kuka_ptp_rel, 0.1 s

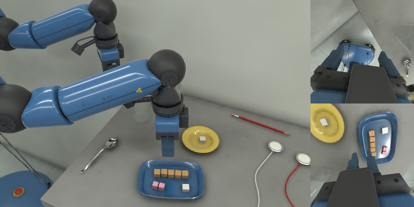R joints 13 30 80 0 -107 10, 600 -336 72, 5 -1 -100, -39 -92 -1, 25. L joints -27 27 85 0 -112 27, 532 -14 79, 0 0 -100, 0 -100 0, 94. Torso joints 659. Camera 408 -773 589, 26 73 -63, 94 -34 0

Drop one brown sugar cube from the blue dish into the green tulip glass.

R: PTP_REL {A1 0.93, A2 -1.41, A3 1.87, A4 -0.07, A5 -1.10, A6 -0.96}
L: PTP_REL {A1 0.01, A2 0.02, A3 -0.05, A4 0.00, A5 0.02, A6 -0.01}
